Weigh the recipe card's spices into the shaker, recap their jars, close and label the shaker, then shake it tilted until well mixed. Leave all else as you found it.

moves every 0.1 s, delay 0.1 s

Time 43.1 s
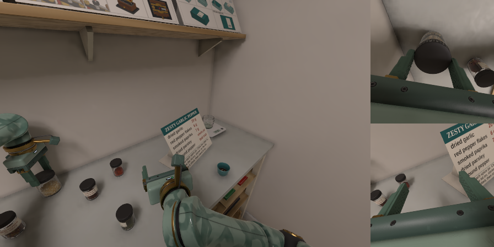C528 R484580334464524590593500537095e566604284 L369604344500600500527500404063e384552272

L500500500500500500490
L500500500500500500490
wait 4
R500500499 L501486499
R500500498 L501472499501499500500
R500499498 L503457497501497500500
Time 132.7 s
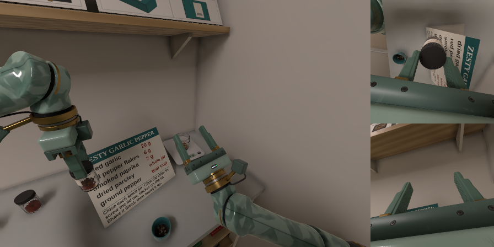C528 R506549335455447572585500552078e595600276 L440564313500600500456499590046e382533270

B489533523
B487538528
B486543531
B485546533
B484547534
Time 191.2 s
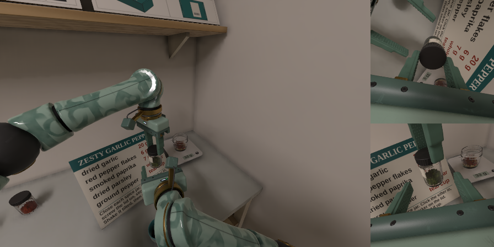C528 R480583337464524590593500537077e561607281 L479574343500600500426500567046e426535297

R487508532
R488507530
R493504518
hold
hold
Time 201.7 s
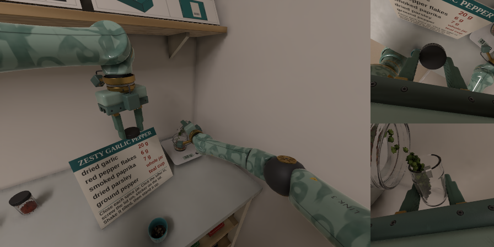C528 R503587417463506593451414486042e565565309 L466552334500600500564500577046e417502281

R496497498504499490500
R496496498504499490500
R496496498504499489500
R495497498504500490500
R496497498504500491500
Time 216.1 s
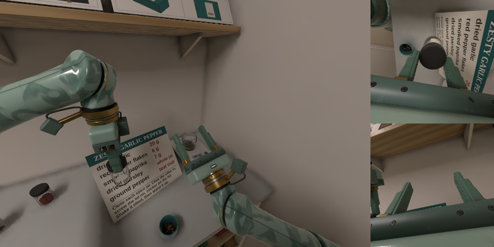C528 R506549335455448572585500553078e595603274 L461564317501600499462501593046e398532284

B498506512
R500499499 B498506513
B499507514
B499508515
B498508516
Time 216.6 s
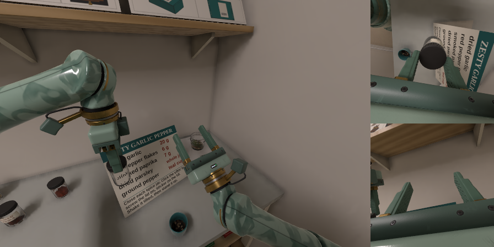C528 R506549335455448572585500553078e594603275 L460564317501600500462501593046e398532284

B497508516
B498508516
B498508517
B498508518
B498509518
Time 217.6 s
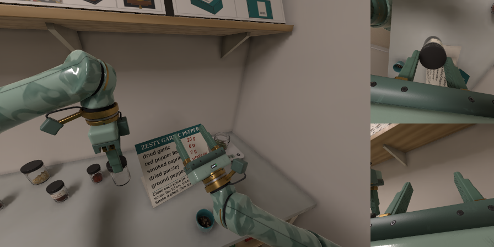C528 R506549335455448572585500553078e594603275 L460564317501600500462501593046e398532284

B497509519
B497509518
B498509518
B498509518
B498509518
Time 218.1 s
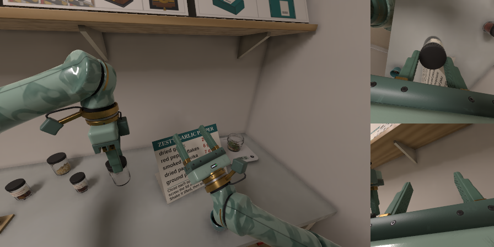C528 R506549335455448572585500553078e594603275 L460564317501600500462501593046e398532284

B498508517
B498508516
B498508517
B498508516
B498507515
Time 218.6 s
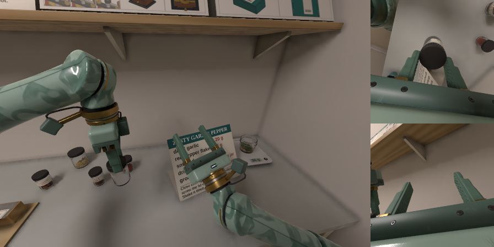C528 R506549335455448572585500553078e594603274 L460564317501600499462501593046e398532284

B498507514
B498507514
B498507514
B498506513
B499505511
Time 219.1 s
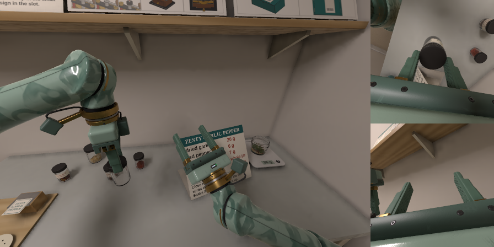C528 R506549335455448572585500553078e595603274 L461564317501600499462501593046e398532284

B499505510
B499505509
B499504509
B499504508
B499503506
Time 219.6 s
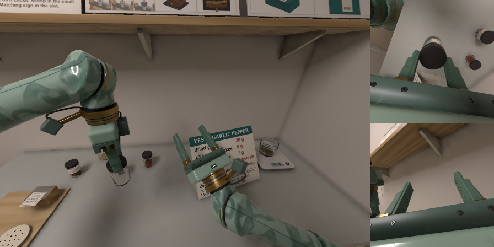C528 R506549335455448572585500553078e595603274 L461564317501600500462501593046e398532284

B499503505
B499502505
B500501504
B500501502
hold
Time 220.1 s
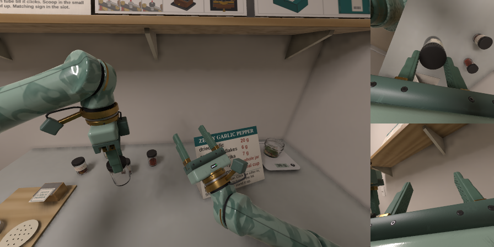C528 R506549335455448572585500553078e595603274 L461564317501600500462501593046e399532284

hold
hold
hold
L499514500500497500500
L498529501500493501500
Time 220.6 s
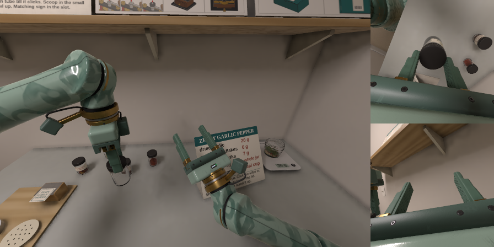C528 R506549335455448572585500553078e595603274 L460564317501600500462501592046e399532284

L498543501500488501500
L500550500501485500500
L500554499501484500500
L500552499500484500500
L500550499500485501500
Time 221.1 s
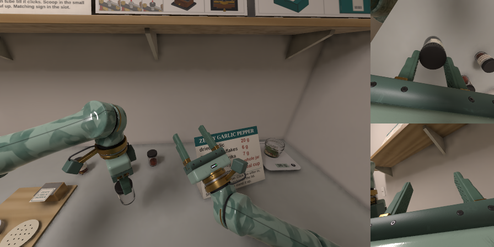C528 R506549335455448572585500553078e595603274 L460592318501600500438501579046e397550284

L499546499500487501500
L499534499500491500500
L499521499501496500532
L500510499501499500500
hold
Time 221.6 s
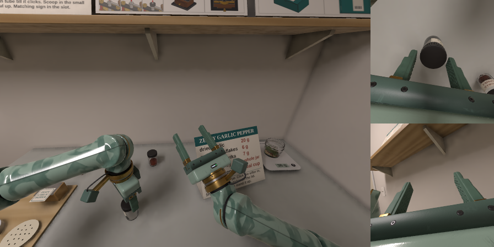C528 R506549335455448572585500553078e595603274 L460608318500600500428500570078e397560282

hold
hold
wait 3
Re493510491
Re485519481
Re480522477
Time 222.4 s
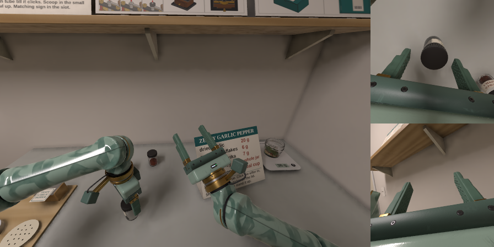C528 R506549335455448572585500553078e592607270 L460608318500600500428500570078e397560282

Re479520477
Re485513485
hold
hold
hold
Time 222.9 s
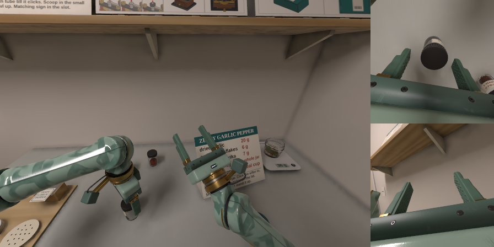C528 R506549335455448572585500553078e586612264 L460608318500600500428500570078e397560282

L500486500500500500510
L503473498
L513464493
L524464486500501500500
L528471483
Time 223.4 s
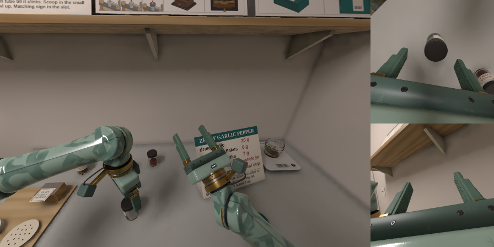C528 R506549335455448572585500553078e587613264 L463597316500600500428500570088e399550285

L526482483500501500500
L517491489
hold
hold
hold
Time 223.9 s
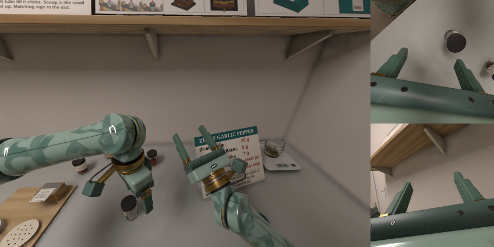C528 R506549335455448572585500553078e586613264 L472590310499600500429499570088e403545288

hold
hold
L499500500
hold
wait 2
B500498497
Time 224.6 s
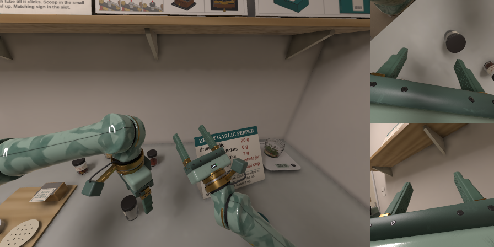C528 R506549335455448572585500553078e586612264 L472591310500600500429500570088e403546288

B502493486
B503486471
B505479456
B506472443
B506468435
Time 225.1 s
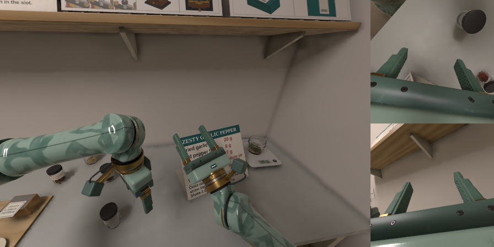C528 R506549335455448572585500553078e587612264 L472591310500600500429500570088e403546288

B506465430
B506464428
B506465429
B506467433
B506472444
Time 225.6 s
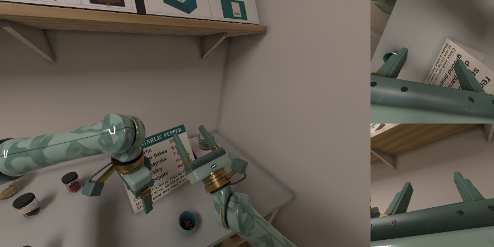C528 R506549335455448572585500553078e583612265 L471591310499600500429500570088e399546285

L499499499500500499500 B505478456
B503486471
B502493486
hold
L498500499
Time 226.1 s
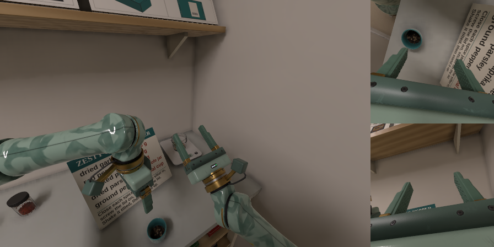C528 R506549335455448572585500553078e586612264 L472590310500600500429500570088e402546288

hold
hold
L514509492500501500500
L526519484
L532524480500501500500
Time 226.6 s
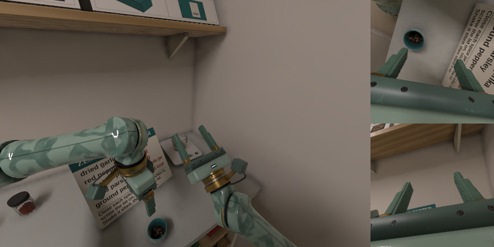C528 R506549335455448572585500553078e587613264 L477595307500600500430500571088e407548290

L528522482500501500500
L517514488
hold
L501500499
hold
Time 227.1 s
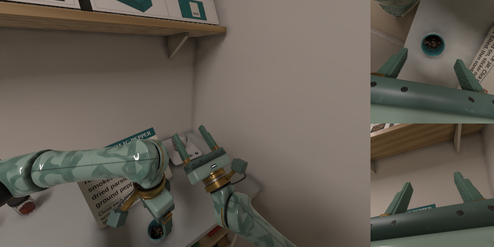C528 R506549335455448572585500553078e586612264 L484601302500600500430500572088e412552293

L500501500
L500508500
L501516500
L502524499
L501527499
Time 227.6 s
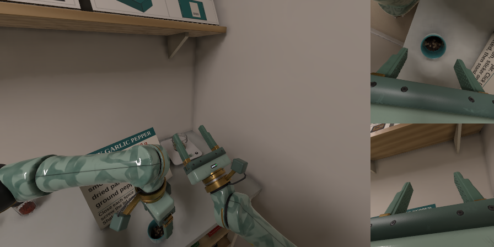C528 R506549335455448572585500553078e586612264 L485607302500600500430500572088e413557292

L501525499
L500519500
L500510500
hold
hold
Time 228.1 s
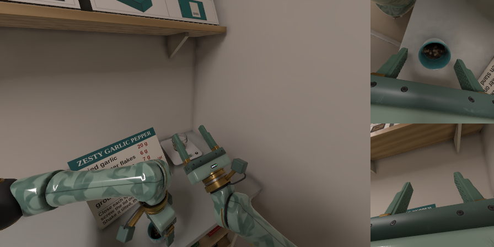C528 R506549335455448572585500553078e586612264 L485615302500600500430500572088e413563291

L500499499500500500462
hold
L500500500
hold
hold
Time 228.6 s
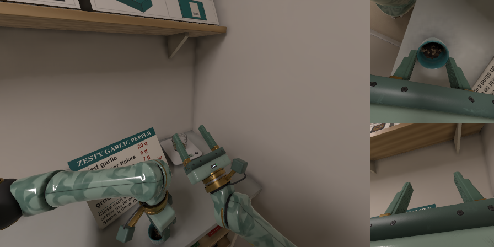C528 R506549335455448572585500553078e586613264 L485615302500600500430501572056e413563291

L500500500501500500491
hold
hold
L500488500
L499476503
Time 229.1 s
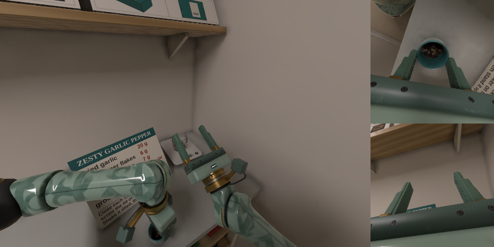C528 R506549335455448572585500553078e586612264 L485615302500600500430500572055e413563291

L498466514
L496464526
L494465535
L493468539e506483504
L493471541500500500500
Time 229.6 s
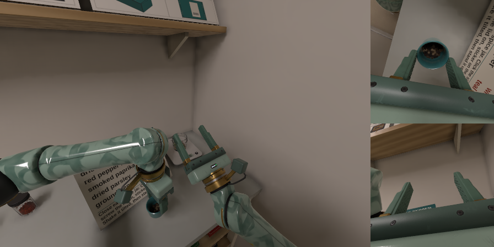C528 R506549335455448572585500553078e586612264 L483598314500600500430500572055e413551293

L493473543
L492475543
L492475542
L493479536
L495483530
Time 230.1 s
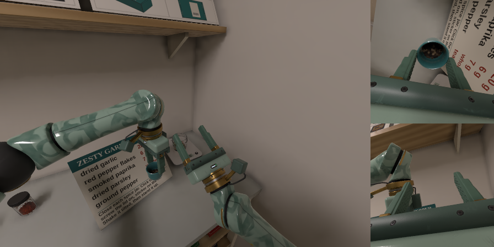C528 R506549335455448572585500553078e586613264 L480584336501600499430501572055e420544296

L497490517
L499496506
hold
hold
hold
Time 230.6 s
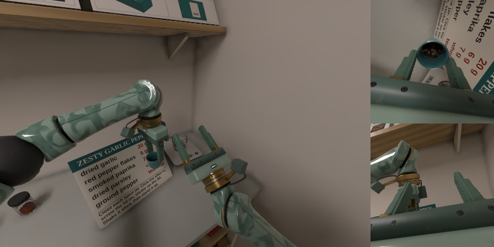C528 R506549335455448572585500553078e586613264 L479581343501600501430500572055e424542297

hold
hold
L501500499
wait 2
L500499500
hold
R497503499498501499510
R492509499494502497500
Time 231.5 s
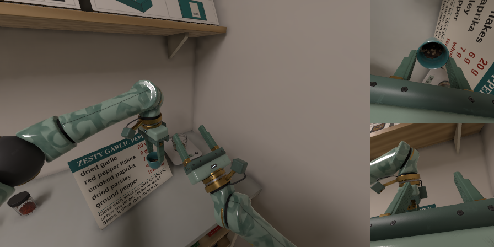C528 R506549335455449573585500552088e586612264 L479581343500600501430500572055e424542297

R486515499490502495500
R483521500487503493500
R481524500485503493500
R481525499484503492500
R481524498485504492500
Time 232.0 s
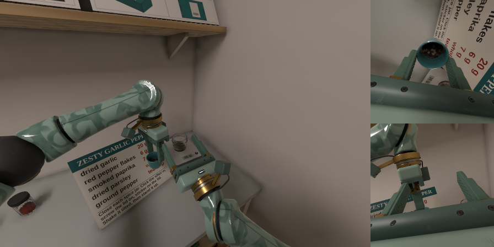C528 R498559335455469584588502548088e583612268 L479581343500600501430500572055e424542297

R481524498485504492500
R481525498485503492500
R481524498485503492500
R482524498484504493500
R481524497484504493500
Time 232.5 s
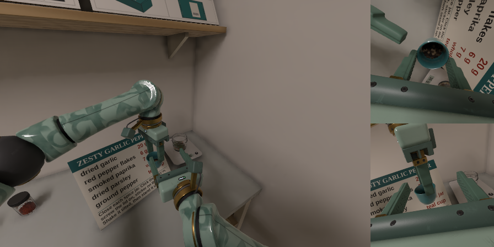C528 R487574335459503591591502541088e567613271 L479581343500600501430500572055e424542297

R483523497486503493500
R485520497488502493500
R490513498491502495500
R495505498
R499501499
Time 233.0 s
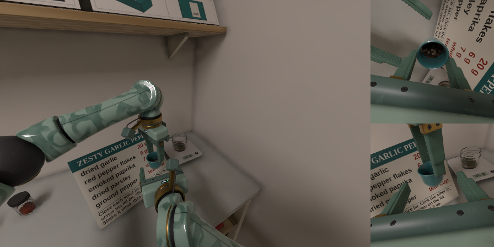C528 R480582334464523590593500537088e557613271 L479581343500600501430500572055e424542297

hold
hold
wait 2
R501500500
R501500501
hold
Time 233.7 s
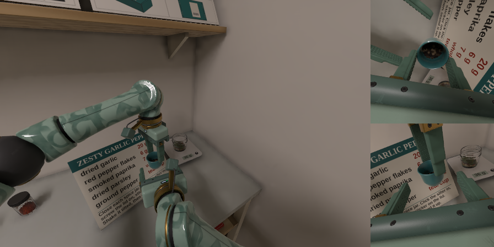C528 R481583334464523590593500537088e557613271 L479581343501600501430500572055e424542297

hold
hold
R497502508
R493505517
R491506522
R491507524
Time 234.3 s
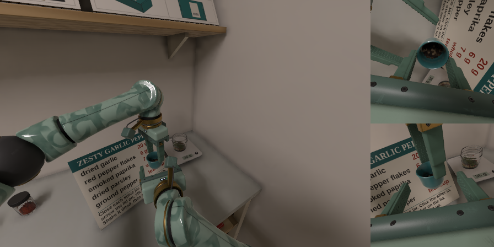C528 R479584339464524590593500537088e556612273 L479581343500600501430500572055e424542297

R491507522
R492505519
R495502512
hold
hold
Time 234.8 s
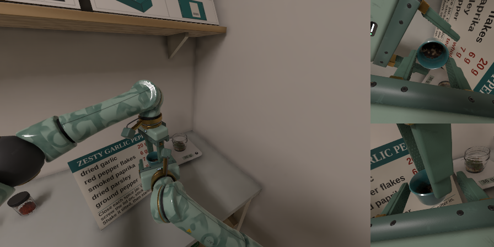C528 R475587349464523590593500537088e554610276 L479581343500600501430500572055e424542297

R501500499500500500460
R500500500500500500460
R500500500500500500474
R501499500
hold
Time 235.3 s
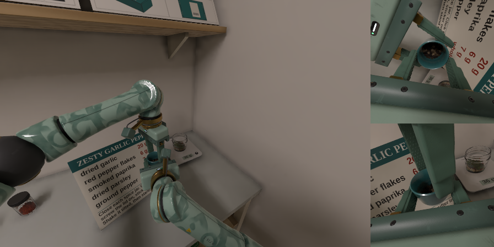C528 R475587348464523590593500537053e554610276 L479581343501600501430500572055e424542297

hold
R501499500500500500490
L499500499500500501533
hold
hold
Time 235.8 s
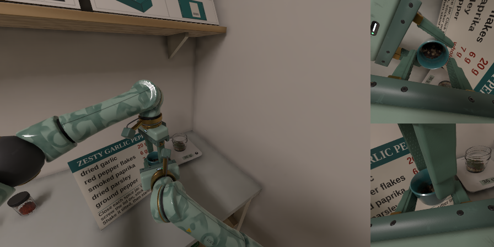C528 R475587348464524590593500537053e554610276 L479580343500600501430499572087e424541297

hold
hold
hold
L501496499
L501487499
